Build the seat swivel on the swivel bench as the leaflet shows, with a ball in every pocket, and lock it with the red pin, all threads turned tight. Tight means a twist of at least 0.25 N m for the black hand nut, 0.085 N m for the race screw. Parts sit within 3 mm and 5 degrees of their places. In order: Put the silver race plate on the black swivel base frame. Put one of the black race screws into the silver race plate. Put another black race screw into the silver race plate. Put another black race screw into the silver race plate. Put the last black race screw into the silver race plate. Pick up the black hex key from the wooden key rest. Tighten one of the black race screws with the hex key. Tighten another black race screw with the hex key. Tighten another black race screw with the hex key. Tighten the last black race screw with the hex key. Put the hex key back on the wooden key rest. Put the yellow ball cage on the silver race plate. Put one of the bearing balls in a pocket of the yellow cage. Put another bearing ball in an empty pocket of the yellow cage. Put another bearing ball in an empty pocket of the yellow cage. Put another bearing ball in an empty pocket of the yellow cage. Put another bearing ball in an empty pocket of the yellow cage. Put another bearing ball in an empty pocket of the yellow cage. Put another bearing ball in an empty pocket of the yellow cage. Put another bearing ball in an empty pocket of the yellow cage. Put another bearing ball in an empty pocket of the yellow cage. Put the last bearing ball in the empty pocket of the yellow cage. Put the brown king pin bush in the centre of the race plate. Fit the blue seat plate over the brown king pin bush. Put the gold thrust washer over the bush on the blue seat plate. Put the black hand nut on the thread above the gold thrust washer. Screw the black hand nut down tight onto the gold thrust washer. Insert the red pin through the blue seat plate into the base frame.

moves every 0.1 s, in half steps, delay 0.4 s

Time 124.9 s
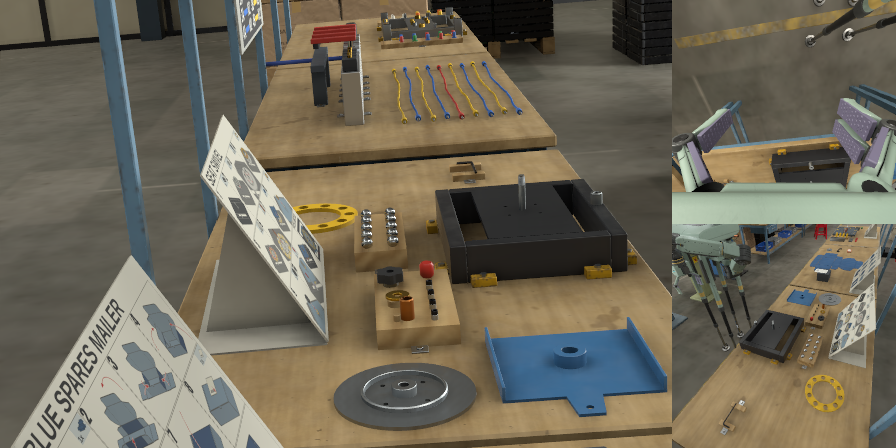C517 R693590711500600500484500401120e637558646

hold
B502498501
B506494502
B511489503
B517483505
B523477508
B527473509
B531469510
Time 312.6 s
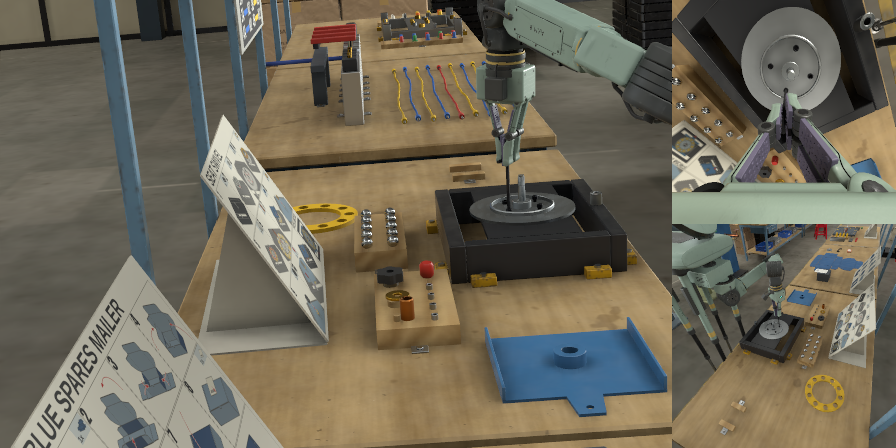C517 R564615690498600503564503423004e608578613

R500500500499554501500e497502500
R500500500500540500500e506488500
R500500500500536500500
R500500500500536500500
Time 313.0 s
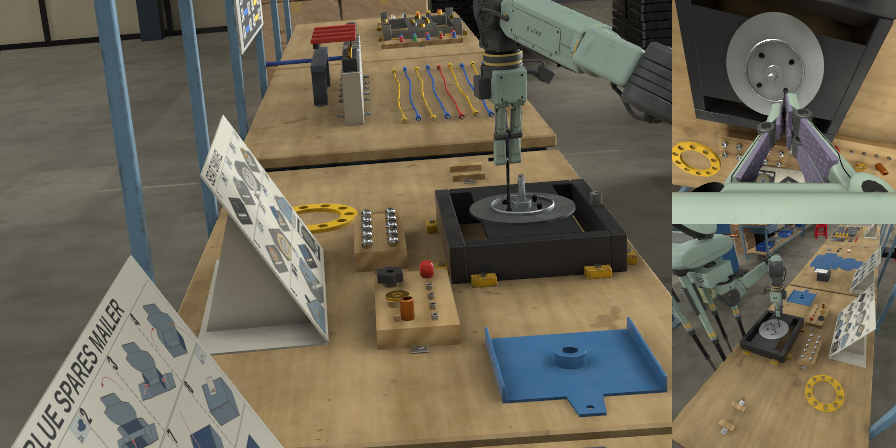C517 R563616691500600504501504400004e607578613

R500500500500536500500
R500500500500536500500e490514502
R500500500499536501500e500494503
R500500500500536500500e506484503
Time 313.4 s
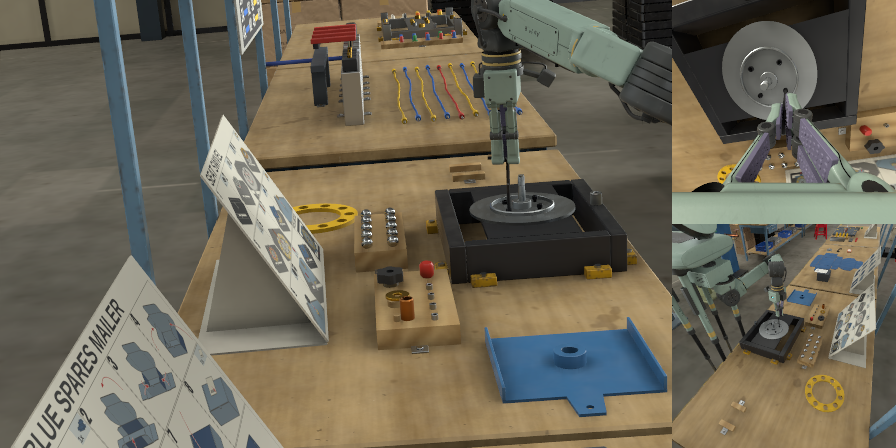C517 R563616691501600503467504406004e606579613

R500500500500536500500
R500500500500536500500e493508502
R500500500500534500500
R500500500500522500500
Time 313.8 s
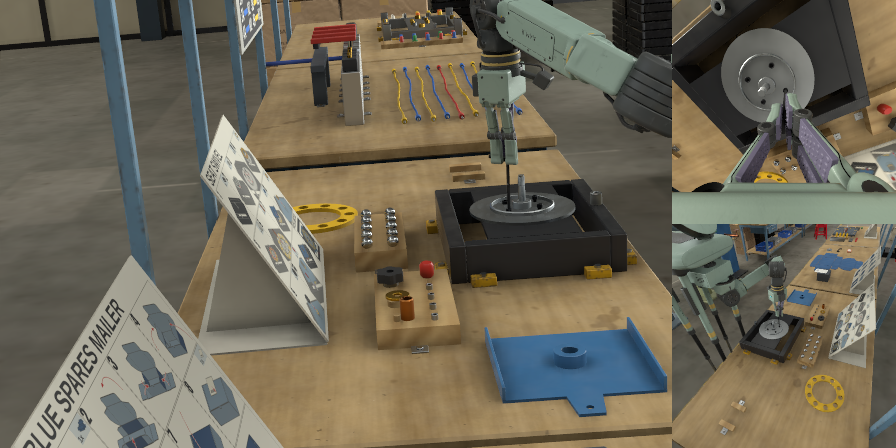C517 R563616691502600503445503417004e605579613

hold
hold
R500500500500494500500
R500500500500488500500
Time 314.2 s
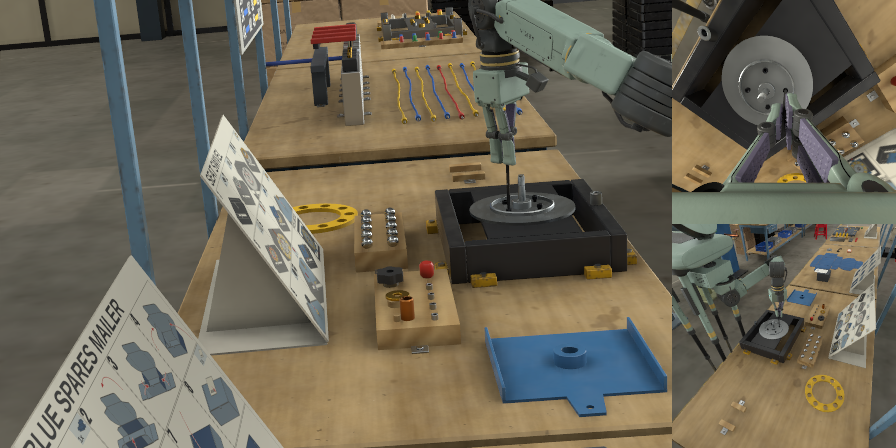C517 R563616691503600503426504433004e604581614

R500498500500490500500
R500496500
R500492500
R500490500500492500500
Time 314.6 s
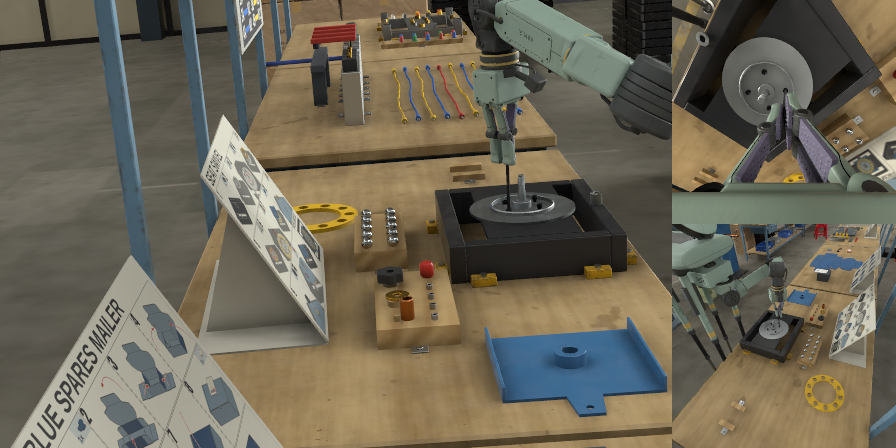C517 R563616691503600503427504432004e604581614

R500494500500454500500
R500498500500412500500e535448499
R500500500500390500500
R500500497500388500500e534460501
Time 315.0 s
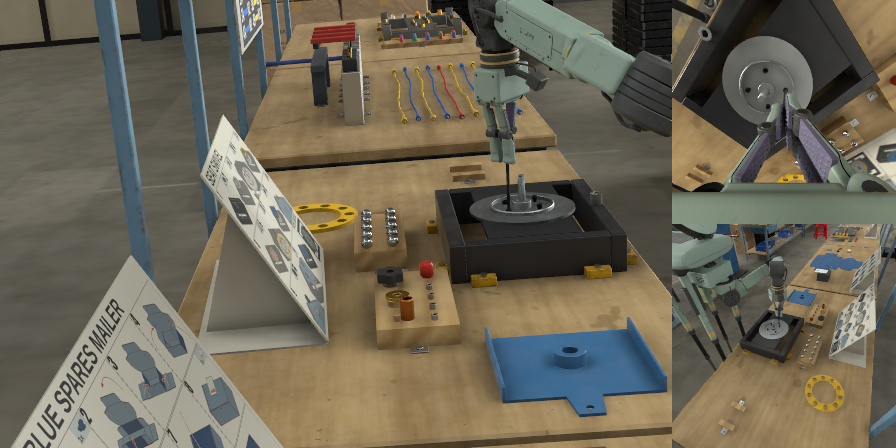C517 R563614691503600503429504429004e604579614

R500500497500388500500e521480500
R500500497500390500500e510492498
R501498499500390500500e504498498
R501500501500388500500e497506497
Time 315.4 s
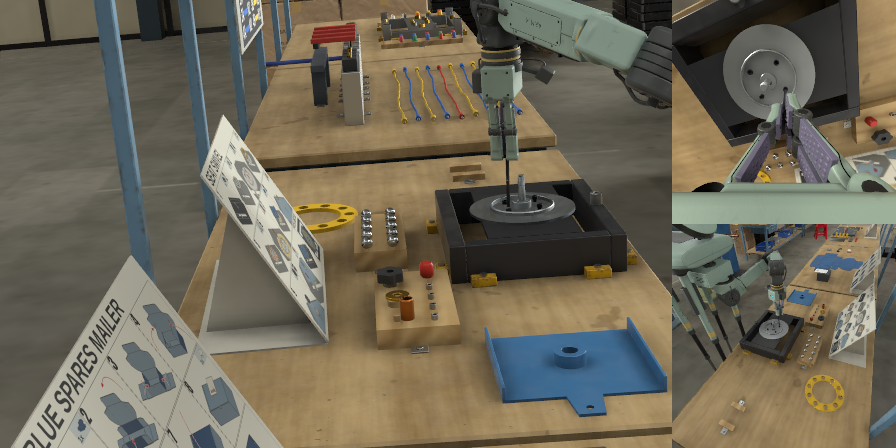C517 R563614691500600503498503400004e612569614

R500500500500388500500e501496501
R501500499500394500500e499498501
R501500499500436500500
R500502500500476500500
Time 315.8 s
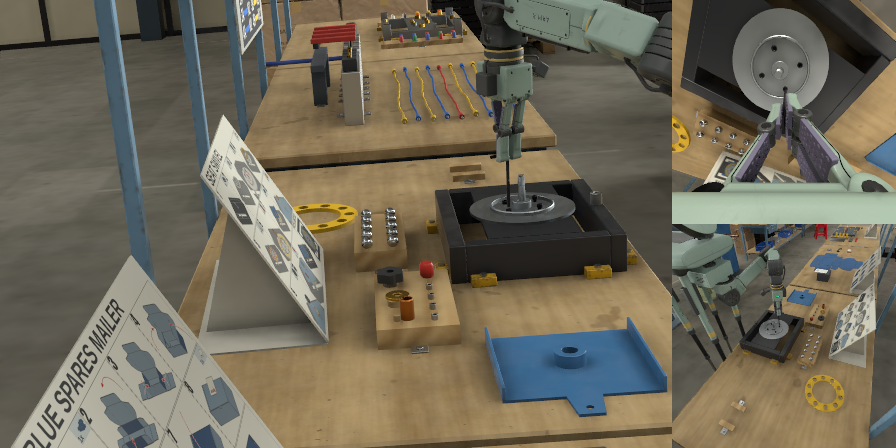C517 R564614690498600503565503424004e613568614

R500504500
R500504500
R500506500
R500506500
